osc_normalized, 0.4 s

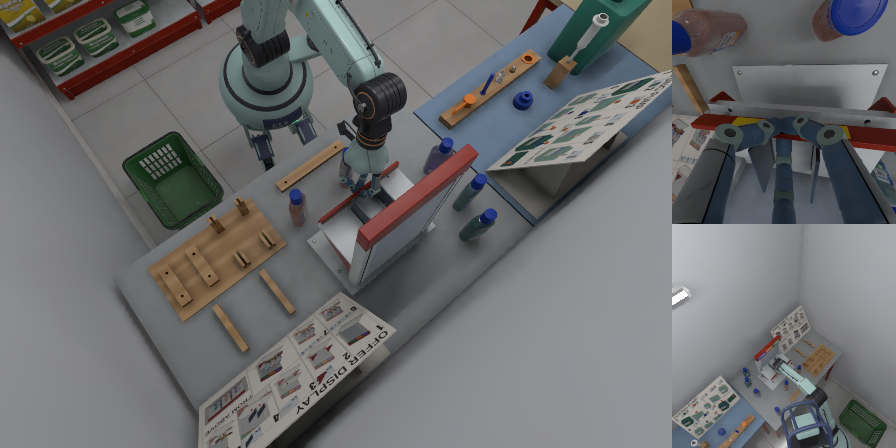R 526 38 167, 19 -18 -96, 33 94 -11, 4, tips 0 -10 145, 7 0 145, -12 7 146. Base. Camera 854 -183 975, -31 15 -94, 41 91 1

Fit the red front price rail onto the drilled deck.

[0.010, 0.008, -0.038, -0.008, 0.042, -0.023, 1.00, 0.000, 0.000, 0.000, 0.000, 0.000, 0.000, 0.000, 0.000, 0.000, 0.000, 0.000, 0.000]
